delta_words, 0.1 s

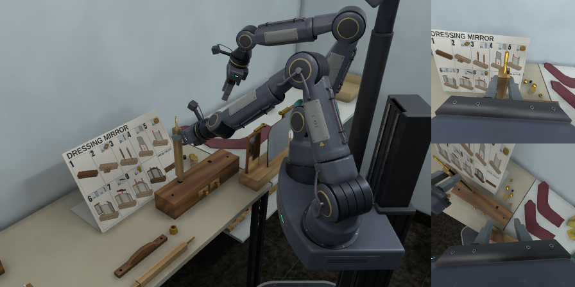R 37 607 1298, -32 94 13, 4 -12 99, 48. L -128 708 1162, -66 51 55, 64 0 77, 21. Base. Camera 983, 0 54 84, 100 0 0

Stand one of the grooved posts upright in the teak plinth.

R tipaway 0 L right 1 down 2 near 1 tipaway 0 close 21
